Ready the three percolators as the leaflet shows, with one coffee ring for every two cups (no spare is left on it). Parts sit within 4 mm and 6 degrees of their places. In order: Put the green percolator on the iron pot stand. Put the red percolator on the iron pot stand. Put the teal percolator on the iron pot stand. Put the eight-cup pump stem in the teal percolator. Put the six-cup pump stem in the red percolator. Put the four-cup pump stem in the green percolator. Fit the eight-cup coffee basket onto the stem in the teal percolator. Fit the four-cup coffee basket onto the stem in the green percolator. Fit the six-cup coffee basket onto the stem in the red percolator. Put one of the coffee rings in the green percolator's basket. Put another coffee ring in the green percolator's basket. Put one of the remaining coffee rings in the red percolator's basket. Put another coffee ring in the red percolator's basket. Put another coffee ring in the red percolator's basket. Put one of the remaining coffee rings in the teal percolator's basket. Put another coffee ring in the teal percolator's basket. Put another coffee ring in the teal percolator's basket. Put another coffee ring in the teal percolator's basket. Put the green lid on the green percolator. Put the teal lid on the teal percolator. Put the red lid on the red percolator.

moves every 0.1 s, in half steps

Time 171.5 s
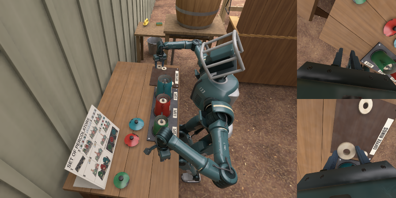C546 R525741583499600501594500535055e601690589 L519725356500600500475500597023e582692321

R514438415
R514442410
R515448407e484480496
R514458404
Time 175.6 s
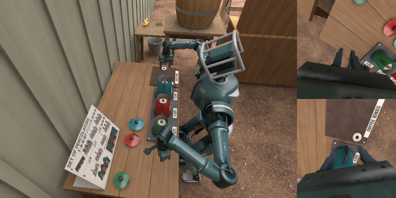C546 R537732566500600499594500535069e607690589 L519725356500600500475500597023e582692321

R505548597
R505554597
R504556593504500502500
R503560592
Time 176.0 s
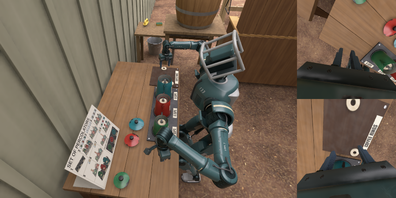C546 R538741585500600499594500535069e613693589 L519725356500600500475500597023e582692321

R503560590
R504560593
R504560593
R503558590
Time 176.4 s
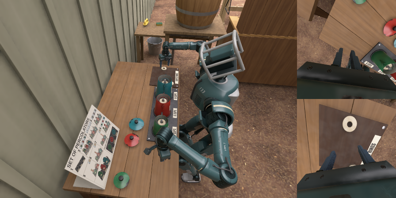C546 R539756607500600500594500535069e612693589 L519725356500600500475500597023e582692321

R503556586
R500544567
R499530545e474496500
R500514522
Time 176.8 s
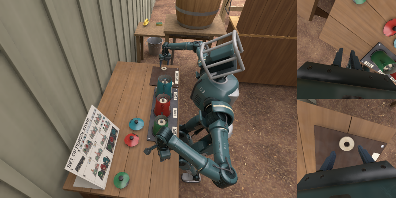C546 R540766622500600500594500535069e606694589 L519724357500600500475500597023e582691321

hold
R498500499
hold
R498502499
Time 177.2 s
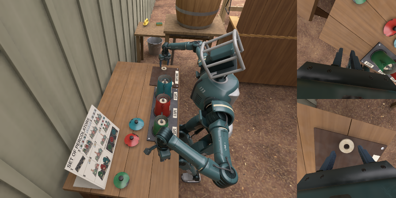C546 R539766623500600500594500535069e605693589 L519725356500600500475500597023e582691321

R500512500
R501526498
R501534498
R500534500
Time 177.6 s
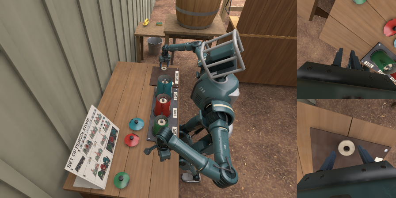C546 R539772622500600500594500535069e604694589 L519725356500600500475500597023e582691321

R500530500
R500524500
R500512500
hold
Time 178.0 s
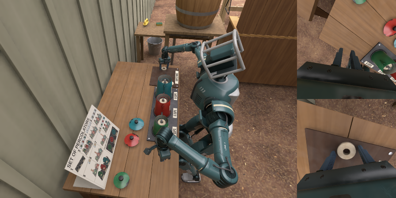C546 R539776622500600500594500535069e602695589 L519725356500600500475500597023e582691321

hold
R500500500500500500481
hold
hold
hold
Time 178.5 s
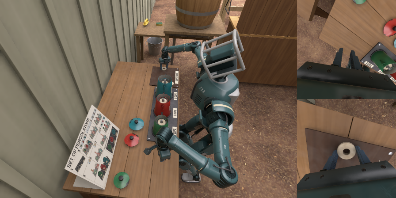C546 R539776622500600500594500535056e602695589 L519725356500600500475500597023e582691321

hold
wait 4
R500496500
R499486497
R498472495
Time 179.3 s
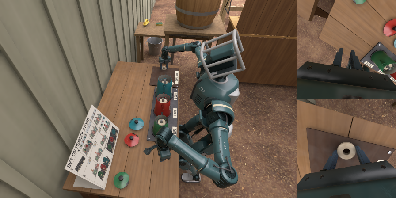C546 R539774622500600500594500535055e603695589 L519725357500600500475500597023e582691321

R500458480
R499448461
R497438440
R495434424
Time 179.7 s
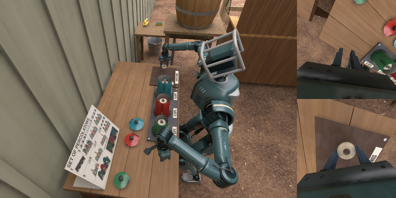C546 R539762612500600501594500535055e609693589 L519725356500600500475500597023e582691321

R494432415
R495432413
R495430413
R496430416
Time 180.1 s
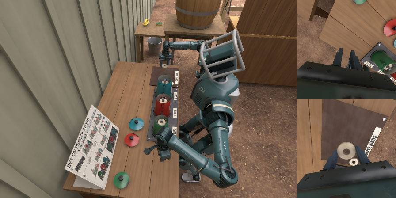C546 R538747594499600501594500535055e614692589 L519725356500600500475500597023e582691321

R495432413
R495436409
R494440404
R493446402
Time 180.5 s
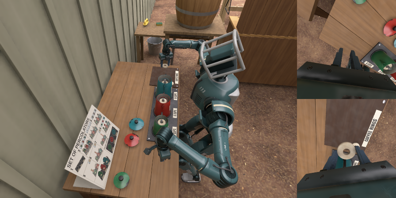C546 R537733574500600501594500535055e611691589 L519725356500600500475500597023e582691321

R493454397
R494460396
R495468394e446480495
R495476392e442474493
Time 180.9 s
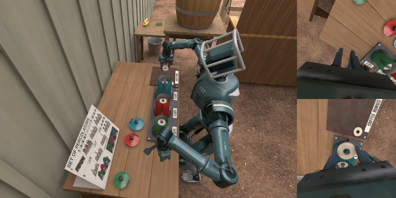C546 R536725552500600502594500535055e601688589 L519724356500600500475500597023e582691321

R494484391
R495492394
R496498407
R497500429
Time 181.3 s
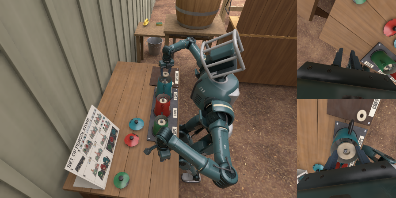C546 R535723531500600502594500535055e586684586 L519725356500600500475500597023e582691321

R497500455
R499500482
hold
hold
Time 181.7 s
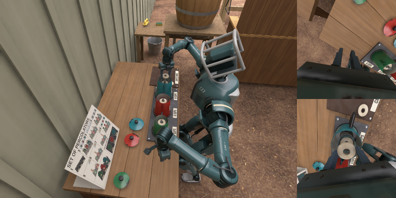C546 R535723527500600501594500535055e581683584 L519725356500600500475500597023e582691321

R499516497498500499500
R500530496
R501532498
R500526500e504504502
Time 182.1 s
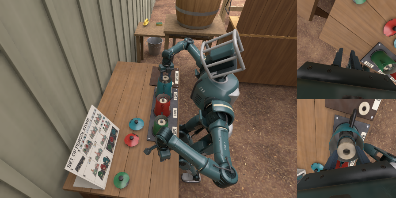C546 R535729527500600500594500535055e582684585 L519725357500600500475500597023e582691321

R500524500e506500502
R500522500
R500522500
R500522500
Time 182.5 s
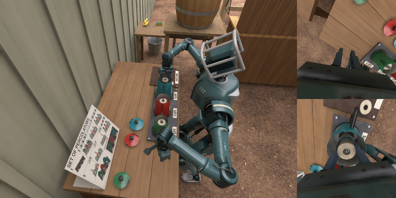C546 R535733527500600500594500535055e582685585 L519725356500600500475500597023e582691321

hold
hold
R500500500
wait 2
R501500503
L498502499500500500522
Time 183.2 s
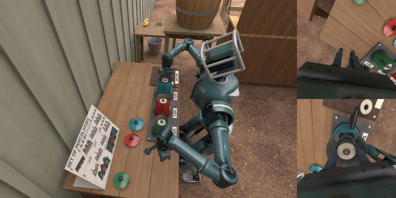C546 R535735527500600500594500535055e582686585 L519725356500600500475500597023e582691321

R499500502 L482512497500496500500
R499500502500500500510 L462526493500492500500
R500500500500500500505 L439540490500488500500
R500500500 L422552485500486500500
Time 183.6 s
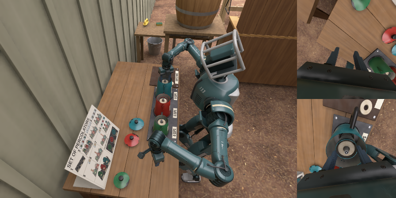C546 R535735527500600500594500535061e583686585 L512730355500600500470500595045e577689322

L412558483500484500500
R498498499 L407562483499482502500
R500482500 L409560484499482502500
R500464504 L410560482499482502500e425490534
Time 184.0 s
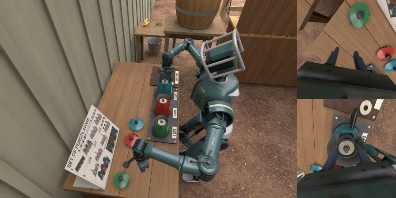C546 R535732527500600500594500535060e583685585 L490744351501600500456501590045e563687327

R505456524 L409560484499482502500e425492540
R510458550 L409558484499482502500
R516464576 L411558484499482502500
R519472590 L417554485499484502500
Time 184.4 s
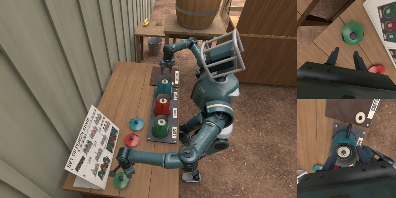C546 R537724539500600500594500535060e591685587 L471757347501600500445501583045e546687338

R520482597 L432544487499486502500
R520490597 L453530493499490502500
R520500597 L476516496
R519508590502500501500 L492504499
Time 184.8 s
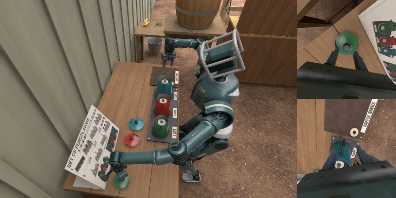C546 R542722560500600500594500535060e606689589 L463763346501600499440501580045e536692347

R516510572
R510510548
R505506524
hold
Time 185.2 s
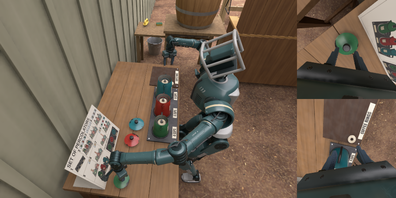C546 R544724569500600500594500535060e613691589 L462763346500600499440501580045e536692347

hold
hold
hold
L498520499
L498540499
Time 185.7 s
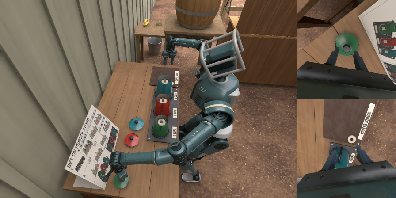C546 R544724569500600500594500535060e613691589 L462766346500600499440501580045e535692347

L500546500
L500536500
L500520500
hold
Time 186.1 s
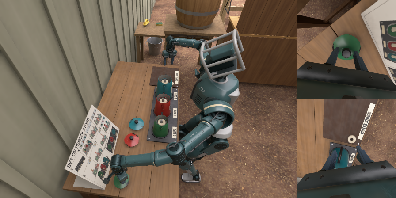C546 R544724569500600500594500535060e613691589 L462772346500600499440501580045e534696349

hold
L500500500500500500474
hold
hold
hold
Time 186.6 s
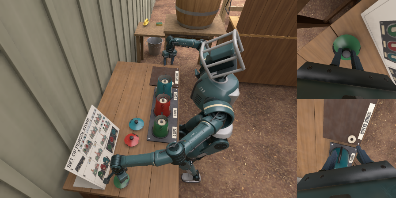C546 R544724569500600500594500535060e613691589 L462772346500600499440501580027e534696349

hold
hold
L500500500500500500492
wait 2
L500498500
L500492500
L501478503
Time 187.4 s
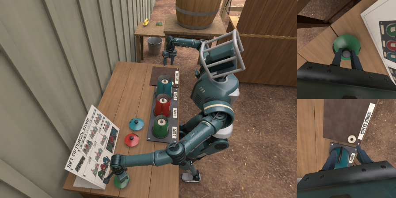C546 R544724569500600500594500535060e613691589 L462771346500600499440501580027e535696349

L507466509
L519460527
L533458546
L544454562
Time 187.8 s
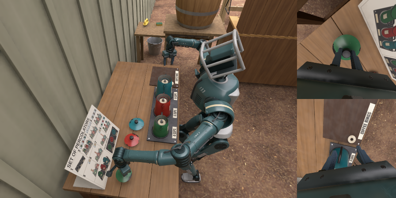C546 R544724569500600500594500535060e613691589 L467762353500600499440501580027e539691344

L551454571e534468471
L555456577e529468477
L556456578
L555456577
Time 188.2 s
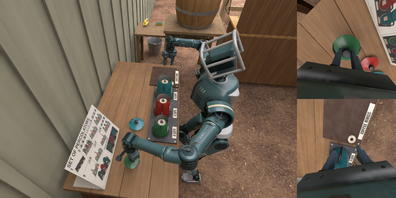C546 R544724569500600500594500535060e613691589 L479752369500600499440501580027e545685338

L554454579
L555454581
L556454580
L556456580
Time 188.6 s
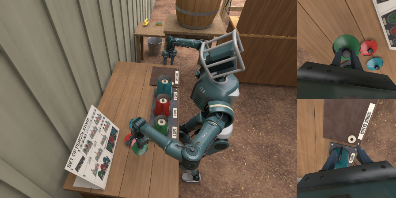C546 R544724569500600500594500535060e613691589 L491743386500600499440501580027e547681337

L555456581
L557460582e487472516
L556462580
L558468583
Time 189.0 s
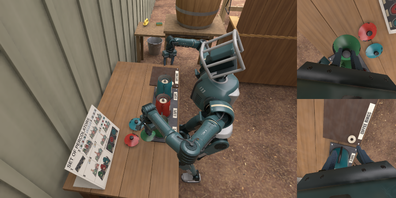C546 R544724569500600500594500535060e613691589 L502735401500600499440501580027e545676340

L557472582
L556478584
L554484579
L544490562e476478536
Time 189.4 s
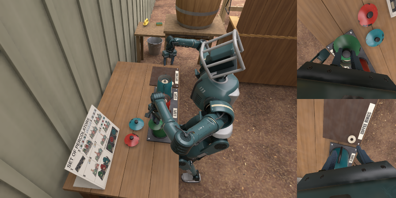C546 R544724569500600500594500535060e613691589 L515730421500600499440501580027e538671348

L532496544e484480528
L515498521
L504500506
L500500500
hold
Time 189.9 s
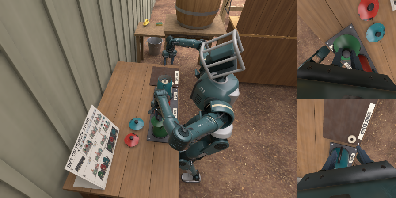C546 R544724569500600500594500535060e613691589 L518729425500600499440501580027e536669352

L501500503
L509506515
L519512527
L525518534
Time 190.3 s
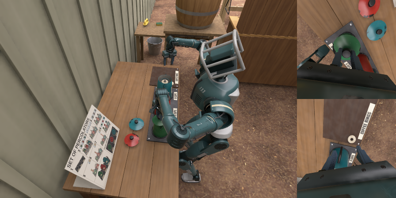C546 R544724569500600500594500535060e613691589 L521731428500600499440501580027e534668355

L525520534
L518524525
L510524513
L503524503
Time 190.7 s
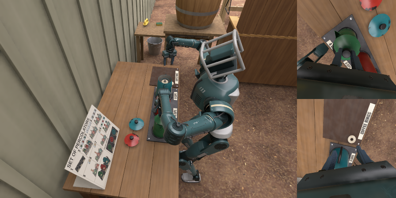C546 R544724569500600500594500535060e613691589 L524736433500600499440501580027e531669359

L500522500
hold
hold
hold
R497500497500500500486 L497500501
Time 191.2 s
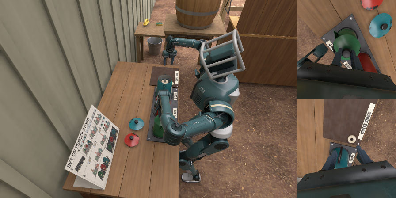C546 R544724569500600500594500535060e613691589 L524738433500600499440501580027e530671360

R489498480
R477496458
R461492432
R452490413e418476494
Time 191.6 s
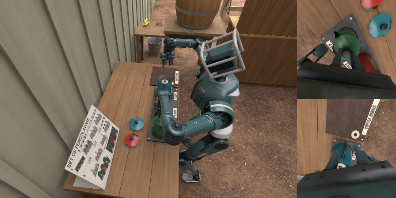C546 R537723558500600501594500535046e605689589 L524738433500600499440501580027e530671360

R448490402e410470488 L500502500
R447494400 L500502500500500500511
R448500400
R446506401
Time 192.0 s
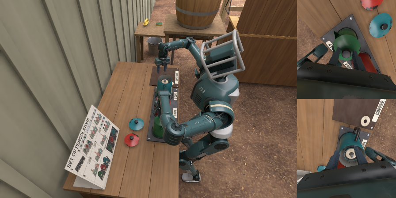C546 R528722539500600501594500535046e585683585 L524738433500600499440501580038e530671360

R446512401
R448518402e408482451 L500496500
R450526403 L500482500
R449532405 L500466496
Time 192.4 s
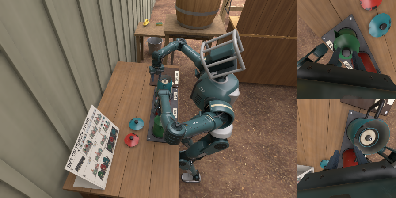C546 R516725518500600501594500535046e564680575 L524737433500600499440501580038e530670360

R452540408 L499458476
R451544410 L498460454
R451546410 L496474427e549504434
R451548410 L495486409e564514420
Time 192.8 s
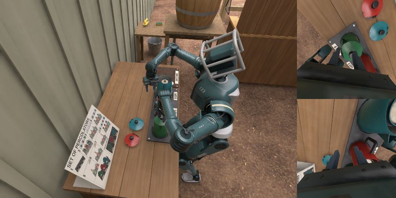C546 R505735498500600501594500535046e547682560 L523729423500600499440501580038e538669350

R452550413 L494492400e570526421
R450552412 L494494396500500500500e577534424
R450550412 L493496393e581536432
R452550413 L494496396
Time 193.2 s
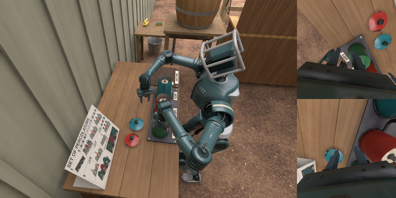C546 R494747476500600501594499535046e536687542 L522727399500600500440500580038e554676334

R450550412 L492494395
R449550414 L492494395
R451548415 L494494396
R453546420 L494496396
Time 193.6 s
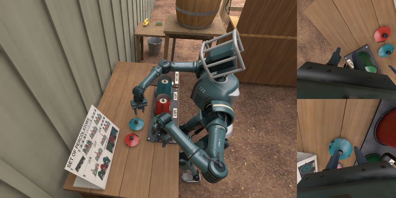C546 R485756459500600500594499534046e530694519 L520726379500600500440500580038e571685325

R462538436 L493496397
R473526456 L493496404
R483514478 L496494422
L496496448
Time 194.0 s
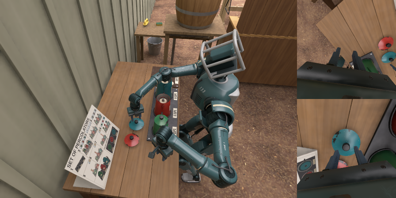C546 R479762448500600500594500535046e531698502 L519725357500600500440500580038e581690322

L496498472
hold
hold
hold
R500520500
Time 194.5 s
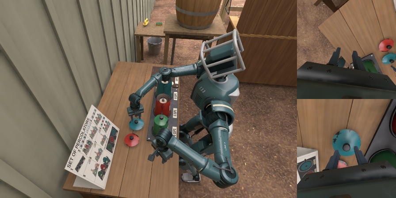C546 R479762448500600500594500535046e531698503 L519725355500600500440500580038e582691321

R500538500
R500544500
R500534500
R500520500
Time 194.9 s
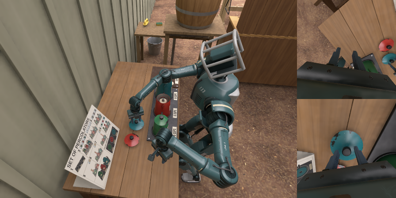C546 R479770448500600500594500535046e531702501 L519725355500600500440501580038e582691321

hold
hold
R500500500500500500473
hold
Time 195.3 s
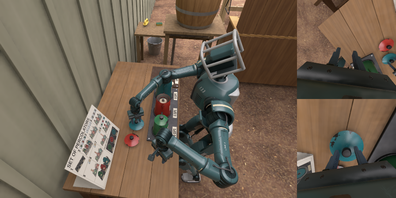C546 R479771448500600500594500535043e532703501 L519725355500600500440501580038e582691321

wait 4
R500500500500500500492
hold
R500498500
R500496500
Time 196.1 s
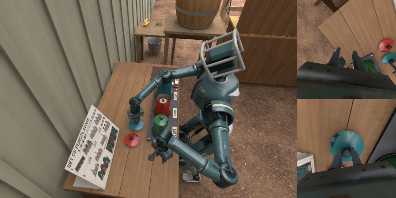C546 R479771448500600500594500535027e532703501 L519725355500600500440501580038e582691321

R500492500
R502480501
R504466506
R511452520
